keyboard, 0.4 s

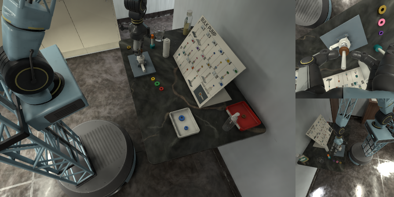R -74 682 800, -1 100 0, 24 1 97, 32, tips 0 -29 158, 30 124 157, 0 27 160, -30 122 159. Camera 1551, -3 83 55, 100 4 0

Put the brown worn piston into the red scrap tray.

> f1 x9 thumb 0 7 0 middle 0 -5 0
